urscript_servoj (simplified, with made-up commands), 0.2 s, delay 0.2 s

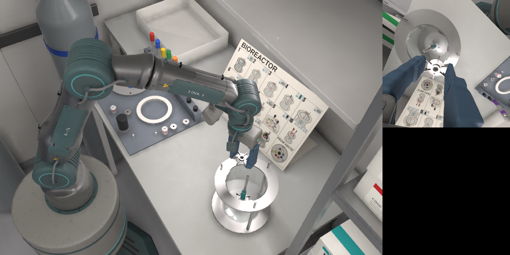R joints 52 19 95 0 65 -46, 354 -423 249, -1 0 -100, 10 99 0, 45. Torso joints 174. Base. Camera -248 -668 1223, 50 34 -80, 56 -83 0
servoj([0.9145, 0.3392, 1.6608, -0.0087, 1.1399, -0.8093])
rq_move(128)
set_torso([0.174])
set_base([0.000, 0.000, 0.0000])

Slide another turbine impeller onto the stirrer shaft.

servoj([0.9361, 0.3547, 1.6494, -0.0056, 1.1358, -0.8316])
rq_move(159)
set_base([0.000, 0.000, -0.0001])
